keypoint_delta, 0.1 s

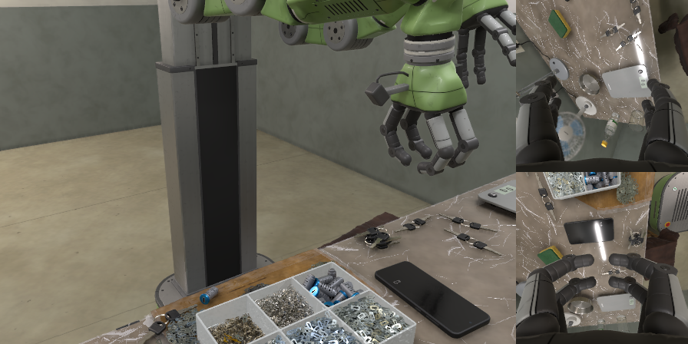R 234 226 575, 12 99 5, -39 0 92, 18, tips 18 -17 131, 18 17 130, -18 17 130, -18 -17 130. L 431 127 805, 26 88 -39, -9 43 90, 126, tips 18 74 147, 18 -74 147, -18 -74 147, -18 74 147. Camera 1185, 0 38 93, 100 0 0

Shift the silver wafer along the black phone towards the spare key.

R500517499501500497497500506t500500499i500501500m500501500r500499500 L500517500500499500500500500
